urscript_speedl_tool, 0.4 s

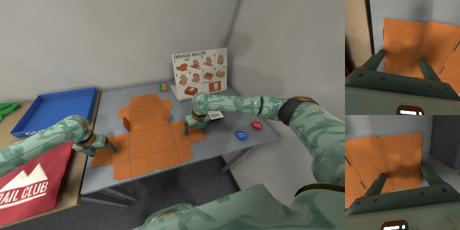R 120 535 352, -2 100 -1, 94 2 35, 95. L -336 535 228, 2 100 1, 98 -3 18, 94. Base. Head -16 49. Camera 549, 0 76 65, 100 0 0

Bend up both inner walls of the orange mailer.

speedl(in_tool([-0.001, -0.007, -0.030, 0.00, 0.27, 0.00]), a=5) # right
rq_move(36) # right
speedl(in_tool([-0.002, 0.010, -0.031, -0.01, 0.26, 0.00]), a=5) # left
rq_move(37) # left
set_base([0.000, 0.000, 0.000])
set_head([0.00, 0.00])
